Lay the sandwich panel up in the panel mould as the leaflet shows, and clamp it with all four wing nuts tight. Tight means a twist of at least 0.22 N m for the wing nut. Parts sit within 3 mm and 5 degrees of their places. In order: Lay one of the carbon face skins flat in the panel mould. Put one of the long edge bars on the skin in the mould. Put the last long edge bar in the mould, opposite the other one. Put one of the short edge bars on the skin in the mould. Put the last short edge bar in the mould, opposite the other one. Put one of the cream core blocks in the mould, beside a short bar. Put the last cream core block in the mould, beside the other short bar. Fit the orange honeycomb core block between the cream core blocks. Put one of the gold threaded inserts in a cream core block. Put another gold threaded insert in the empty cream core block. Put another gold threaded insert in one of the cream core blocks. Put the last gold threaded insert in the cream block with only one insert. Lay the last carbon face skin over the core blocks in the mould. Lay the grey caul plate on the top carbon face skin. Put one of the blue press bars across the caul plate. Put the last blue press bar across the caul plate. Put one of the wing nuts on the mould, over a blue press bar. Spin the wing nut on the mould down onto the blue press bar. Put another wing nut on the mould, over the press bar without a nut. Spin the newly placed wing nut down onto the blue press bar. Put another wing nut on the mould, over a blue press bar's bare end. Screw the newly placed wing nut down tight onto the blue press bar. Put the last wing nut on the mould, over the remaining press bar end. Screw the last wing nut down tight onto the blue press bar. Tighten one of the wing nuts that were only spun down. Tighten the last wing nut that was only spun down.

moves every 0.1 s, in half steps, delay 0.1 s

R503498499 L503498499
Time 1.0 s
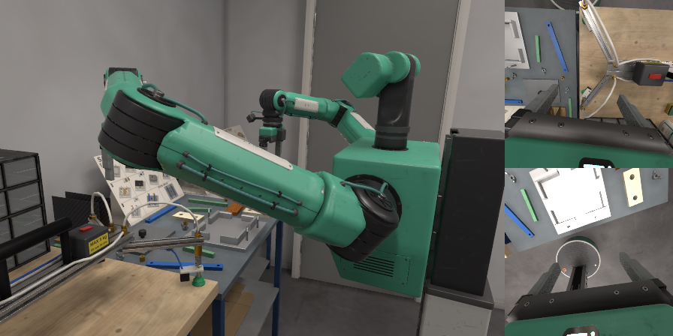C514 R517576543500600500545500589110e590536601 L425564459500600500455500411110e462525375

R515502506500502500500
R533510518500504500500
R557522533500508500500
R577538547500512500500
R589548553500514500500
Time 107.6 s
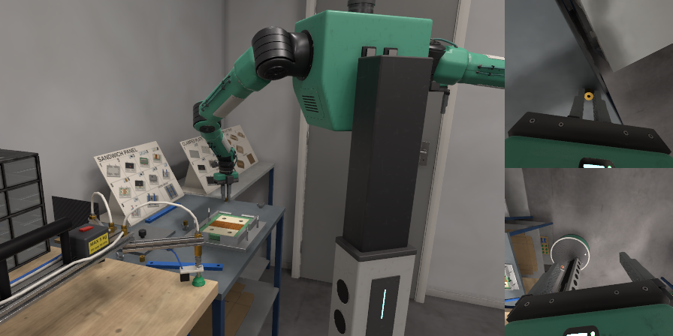C514 R676533604500600500600500493110e733500532 L471643647500600500584500554015e460538568

hold
hold
L498474495
L500450488500506500500
L499444461500530496500
L504454427499558490500
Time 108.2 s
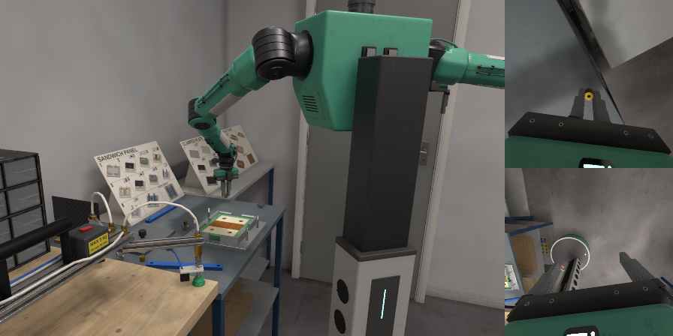C514 R676533604500600500600500493110e733500532 L472635644500600501588500547015e452534565

L503466403500576488500e423466437
L504476397502584488500e431468435
L503482394504586489500
L506484394507586488500
L506484394507588488500
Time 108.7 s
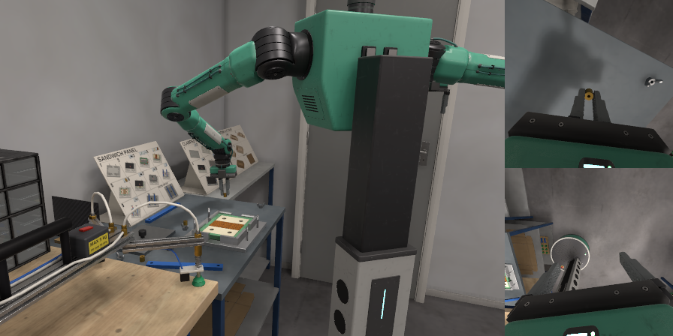C514 R676533604500600500600500493110e733500532 L472629621508600500598492482015e436527551

L506486394509588487500
L505484395511586488500
L503484394511586488500
L505484395514586487500
L505486395517584486500e471468432
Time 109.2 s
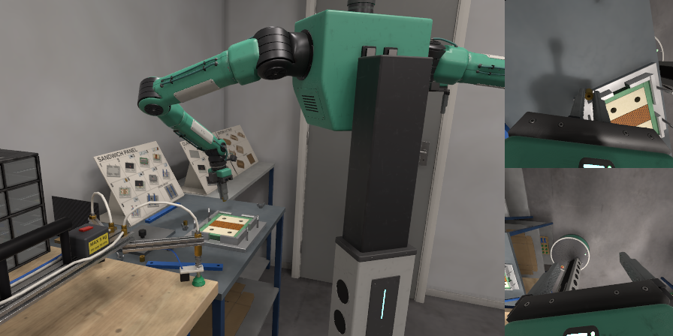C514 R676533604500600500600500493110e733500533 L473625592519598499548490413015e422519527

L507500396517582486500
L505514407516576488500
L503534436511552492500
L500542466506526497500
L500534487503510499500
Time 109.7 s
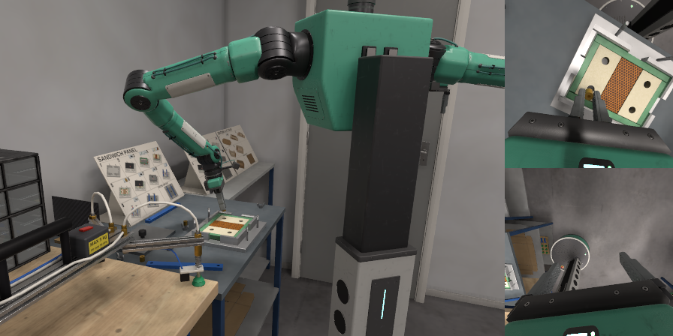C514 R676533603500600500600500493110e733499533 L474629573526597498496499400015e419515516

L500516496
L501506498
L501504498
L499502497
hold
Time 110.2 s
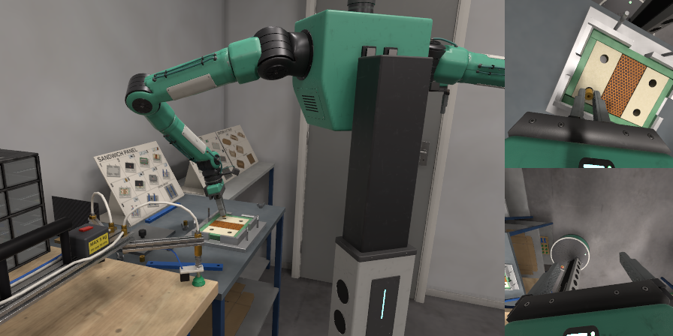C514 R676533603500600500600500493110e733499533 L474633572526597498494500400015e420518517

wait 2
L501498498
L504500497501500503500
L504504497
L504508497501502503500
L501508498
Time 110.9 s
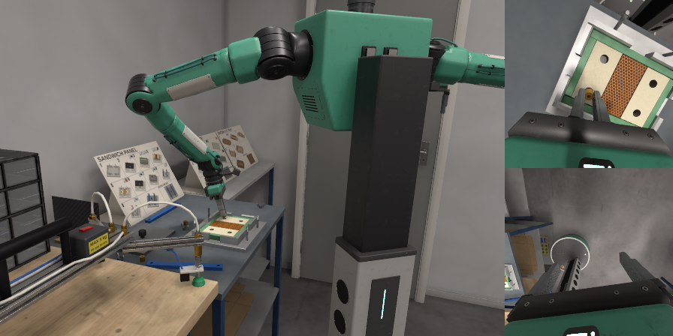C514 R676533604500600500600500493110e733499533 L475634572525597499494500400015e420518517

L501508498501500503500
L499506497501500510500
L502506496501500519500
L502506496501500528500
L501506498502500533500
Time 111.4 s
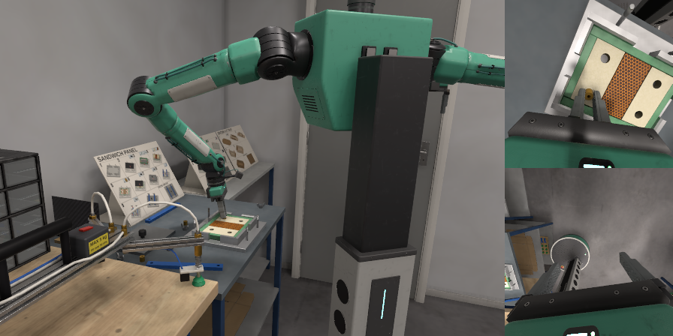C514 R676533604500600500600500493110e733499533 L475636572517598499493500400015e421520519

L503502499503500529500e510512528
L501502498
L500502500500500504500
L499502497
hold
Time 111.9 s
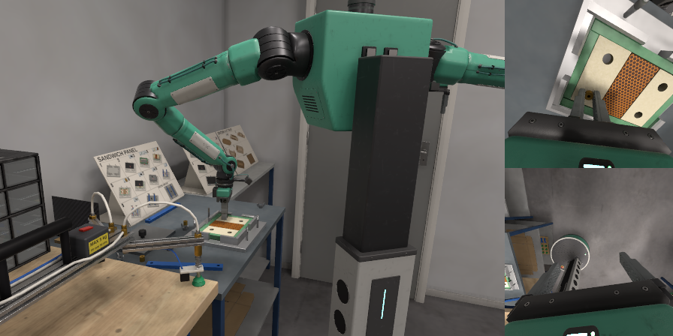C514 R676533604500600500600500493110e733500533 L475637572499600500494500400015e423523524

hold
hold
L498498499500500500500
L498496499500500500510
L498496499500500500509
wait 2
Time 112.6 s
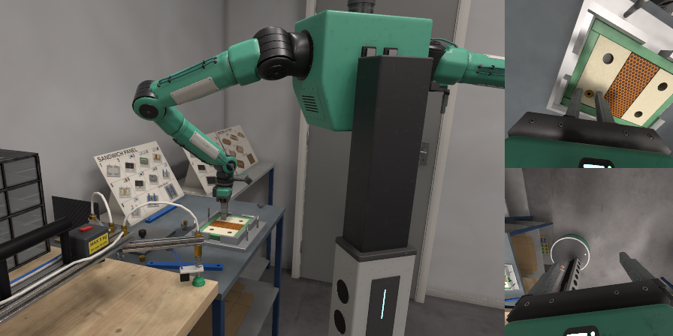C514 R676533604500600500600500493110e733500533 L475637572499600500494500400024e423523524

hold
hold
L498472499
L490448497501496498500
L457446490501486498500
L421462482500474500503
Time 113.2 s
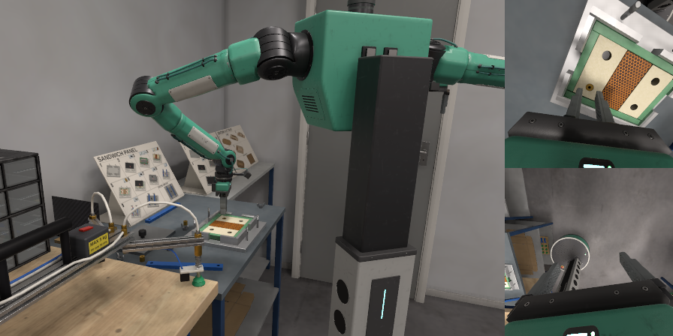C514 R676533604500600500600500493110e733500533 L473630572499600501496501400024e421520522

L400476479500466500500
L391488479500464500500
L391492479500464500500
L391492479500464500500
L391490479500464500500e493466459
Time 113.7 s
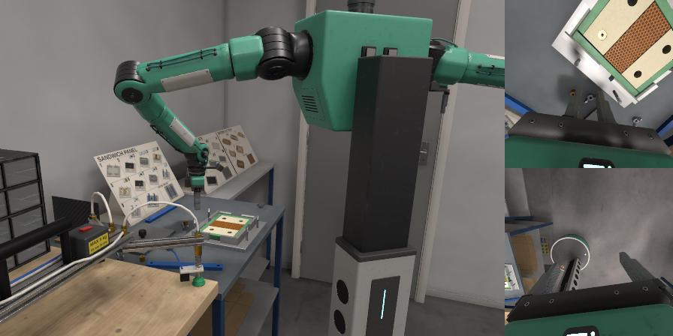C514 R676533604500600500600500493110e733500533 L446625567499600500526501404027e416510506

L389490478500464500500
L390490481500464500500
L391492479500464500503
L391492479500464500500
L389490478500464500500
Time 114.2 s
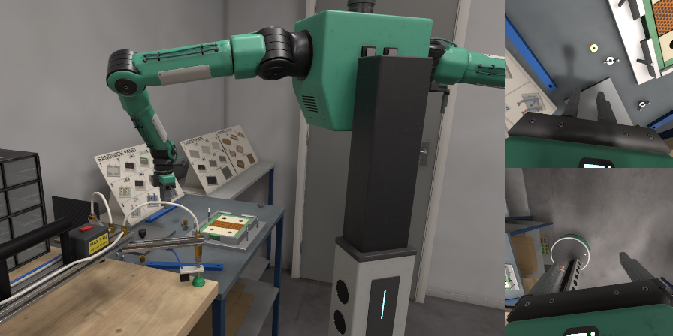C514 R676533604500600500600500493110e733500533 L417623562500600500556500417030e415503496

L390490481500464500500
L391490479501464503500
L392492480501464503500
L395498479499466502503
L407516483500470500500
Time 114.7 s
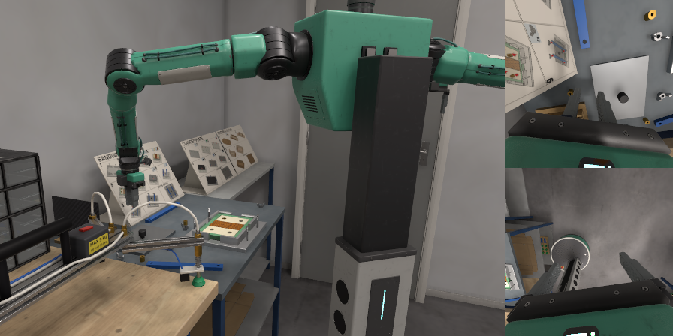C514 R676533604500600500600500493110e733500533 L388621557500600500580500441030e415503494

L424536486500474500500e504534543
L451550489499484502500e506538547
L477550496501492503500
L495532497
L502510496
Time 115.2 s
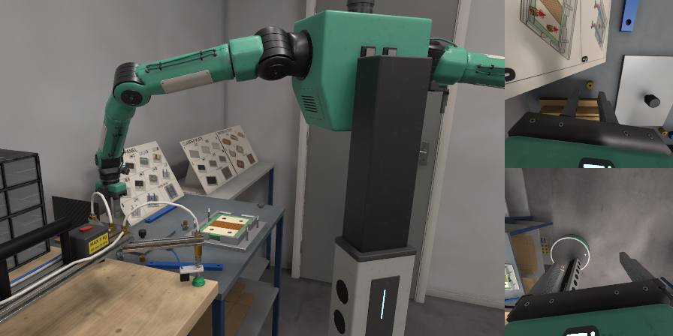C514 R675533604500600500600500493110e733500533 L373632555501600500589499455033e416511503

hold
hold
hold
hold
L502498501
